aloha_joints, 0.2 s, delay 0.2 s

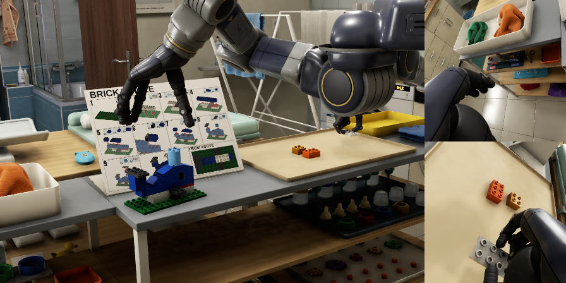R joints 106 74 -80 56 107 -94 -97, 251 -614 53, -1 -1 -100, 69 73 -2, 16, tips 17 25 107, 17 67 108, 6 45 63, -10 43 56, -22 42 50. L joints -24 101 60 115 -74 -112 -83, 401 334 291, 0 0 -100, -100 0 0, 96, tips 15 12 123, 21 -106 124, 4 -106 125, -13 -107 122, -28 -104 102. Torso joints 578. Base. Camera -84 1134 487, 42 -87 -25, -90 -43 -3
[-0.424, 1.767, 1.046, 2.000, -1.298, -1.949, -1.445, 1.00, 0.015, 0.012, 0.123, 0.021, -0.106, 0.124, 0.004, -0.106, 0.125, -0.013, -0.107, 0.122, -0.028, -0.104, 0.102, 1.851, 1.291, -1.399, 0.977, 1.865, -1.634, -1.693, 0.17, 0.017, 0.025, 0.107, 0.017, 0.067, 0.108, 0.006, 0.045, 0.063, -0.010, 0.043, 0.056, -0.022, 0.042, 0.050, 0.578, 0.000, 0.000, 0.000]

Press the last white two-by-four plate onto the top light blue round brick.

[-0.426, 1.767, 1.045, 2.001, -1.299, -1.949, -1.445, 1.00, 0.015, 0.012, 0.123, 0.021, -0.106, 0.124, 0.004, -0.106, 0.125, -0.013, -0.107, 0.122, -0.028, -0.104, 0.102, 1.851, 1.293, -1.400, 0.976, 1.865, -1.636, -1.693, 0.01, 0.018, 0.038, 0.102, 0.019, 0.054, 0.102, 0.006, 0.045, 0.063, -0.011, 0.043, 0.056, -0.022, 0.041, 0.051, 0.578, 0.000, 0.000, 0.029]
